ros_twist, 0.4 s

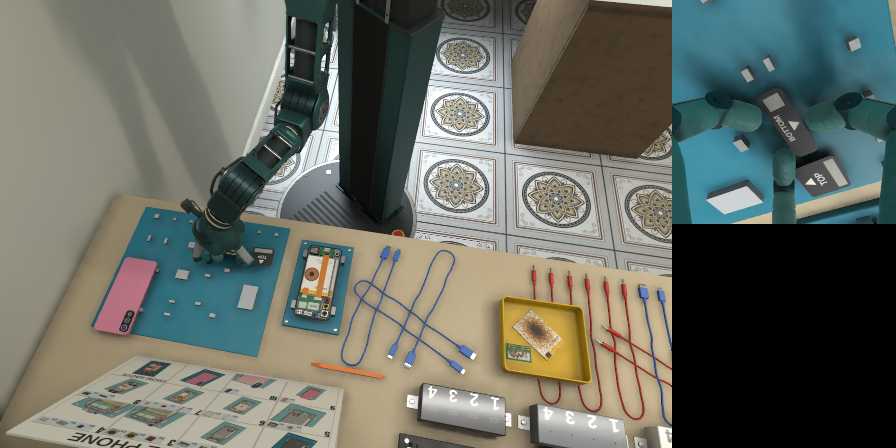R 465 125 6, 0 0 -100, -94 33 0, 37, tips 0 -27 137, 23 13 137, -23 13 136. Base. Camera 546 582 860, -31 -37 -88, -75 67 -1

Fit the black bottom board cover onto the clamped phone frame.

twist: {linear: {x: 0.001, y: 0.000, z: -0.004}, angular: {x: 0.00, y: 0.00, z: 0.00}}
gripper: {position: 0.031}
thumb: {thumb_x: 0.000, thumb_y: 0.015, thumb_z: 0.001}
index: {index_x: -0.013, index_y: -0.007, index_z: 0.000}
middle: {middle_x: 0.011, middle_y: -0.004, middle_z: 0.001}
cmd_vel: {linear: {x: 0.000, y: 0.000}, angular: {z: 0.000}}
